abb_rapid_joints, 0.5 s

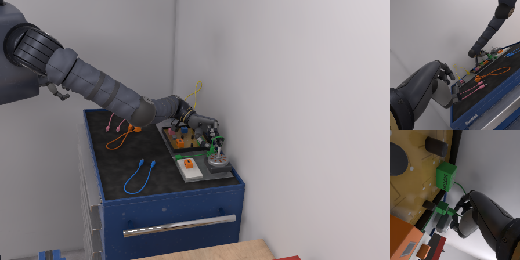R joints 49 31 -68 63 -5 -102 35, 568 -447 58, -45 -80 -40, 88 -48 -4, 1, tips 16 35 107, 18 58 110, 7 45 63, -10 43 56, -22 42 51. L joints -30 36 -8 129 101 -22 -76, 367 114 123, 50 -55 -67, -45 50 -74, 8, tips 17 -30 106, 18 -64 108, 6 -43 74, -10 -40 66, -21 -39 60. Torso joints 894. Base. Camera -523 -1375 841, 65 61 -45, 70 -71 6
T_ROB_R: MoveAbsJ [49.4,31.0,-68.1,63.0,-4.9,-101.7,35.0], vmax, fine, tool0;
T_ROB_R: g_MoveTo 1.1;
T_ROB_R: Set_thumb [15.7,35.4,106.7];
T_ROB_R: Set_index [18.1,57.5,109.5];
T_ROB_R: Set_middle [6.5,45.4,62.7];
T_ROB_R: Set_ring [-10.4,43.1,55.6];
T_ROB_R: Set_little [-21.9,42.1,50.8];
T_ROB_L: MoveAbsJ [-29.7,36.0,-7.8,129.0,101.2,-21.6,-76.3], vmax, fine, tool0;
T_ROB_L: g_MoveTo 8.5;
T_ROB_L: Set_thumb [17.3,-30.2,106.4];
T_ROB_L: Set_index [17.6,-64.2,107.8];
T_ROB_L: Set_middle [6.1,-43.1,74.0];
T_ROB_L: Set_ring [-9.8,-40.2,66.0];
T_ROB_L: Set_little [-21.3,-38.8,59.6];
Set_torso [894.4];
Set_base [0.0,0.0,0.0];

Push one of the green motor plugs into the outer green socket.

T_ROB_R: MoveAbsJ [49.3,30.9,-68.1,62.9,-4.9,-101.6,35.0], vmax, fine, tool0;
T_ROB_R: g_MoveTo 0.0;
T_ROB_R: Set_thumb [22.0,63.5,85.6];
T_ROB_R: Set_index [25.5,30.6,86.6];
T_ROB_R: Set_middle [6.6,44.4,64.7];
T_ROB_R: Set_ring [-10.4,42.1,57.6];
T_ROB_R: Set_little [-20.9,41.1,51.8];
T_ROB_L: g_MoveTo 8.9;
T_ROB_L: Set_thumb [17.1,-30.2,106.6];
T_ROB_L: Set_index [17.4,-63.7,107.6];
T_ROB_L: Set_middle [6.1,-43.3,74.3];
T_ROB_L: Set_ring [-9.9,-40.2,66.0];
T_ROB_L: Set_little [-21.1,-38.9,59.6];
